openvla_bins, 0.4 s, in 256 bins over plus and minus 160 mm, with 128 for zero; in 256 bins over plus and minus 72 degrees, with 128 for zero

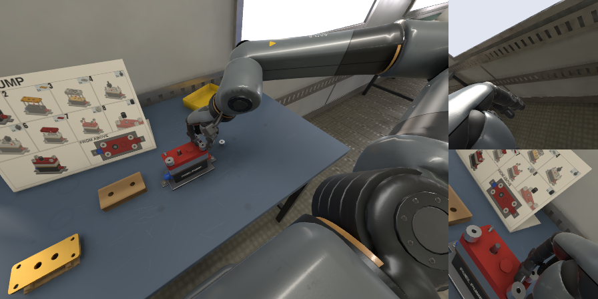R -60 -18 482, 0 67 74, -79 -45 41, 9, tips 16 28 123, 25 64 125, 6 45 64, -14 42 56. L -620 295 103, -1 67 74, 97 17 -14, 96, tips 17 13 122, 29 -106 123, 6 -107 125, -18 -107 121. Base. Camera 1285, 0 -67 -74

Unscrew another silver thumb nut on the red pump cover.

128 128 128 128 128 128 38 128 126 128 128 131 128 128 128 130 128 128 130 128 128 128 128 128 128 255 128 128 128 128 128 128 128 128 128 128 128 128 128 128 128
